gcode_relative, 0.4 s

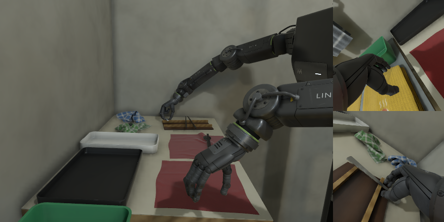R 591 -480 24, 2 23 -97, 100 7 4, 18, tips 13 24 105, 20 54 105, 5 54 105, -8 34 55, -18 33 50. L 463 345 102, 0 0 -100, -98 -17 0, 50, tips 12 -8 104, 18 -71 106, 3 -71 105, -10 -71 102, -23 -73 92. Base. Camera 529 789 373, 5 -97 -24, -100 -6 2

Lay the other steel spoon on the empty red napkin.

T1 G91 G1 X0.1 Y-0.8 Z-1.6 A0.0 B0.0 C0.0 S16.3
T1 M100 (thumb) 0.2 2.5 0.0
T1 M100 (middle) 0.0 -1.4 -0.2
T2 G91 G1 X0.0 Y0.0 Z0.0 A0.0 B0.0 C0.0 S50.3
